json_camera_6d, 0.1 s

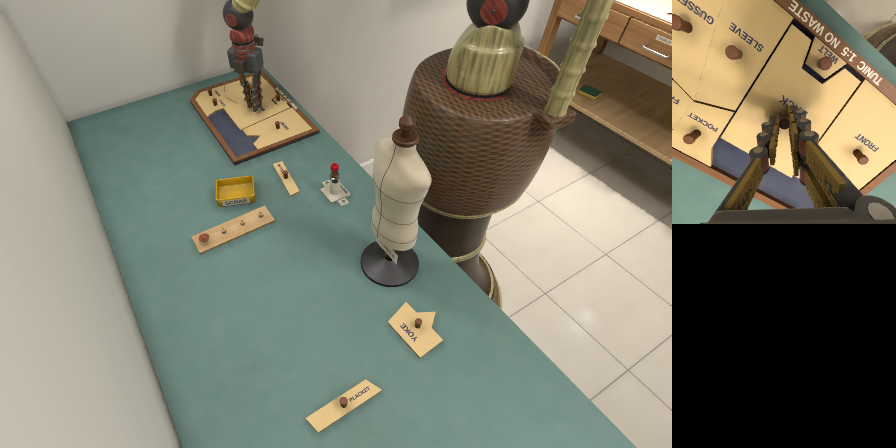R -263 -386 1425, 1 66 75, 94 26 -24, 12. Base. Camera 852, -1 -66 -75
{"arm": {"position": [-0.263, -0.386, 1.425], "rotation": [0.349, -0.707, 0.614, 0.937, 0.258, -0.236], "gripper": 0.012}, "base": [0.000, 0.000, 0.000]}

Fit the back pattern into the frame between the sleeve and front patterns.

{"arm": {"position": [-0.257, -0.388, 1.427], "rotation": [0.349, -0.707, 0.615, 0.937, 0.258, -0.236], "gripper": 0.007}, "base": [0.000, 0.000, 0.000]}
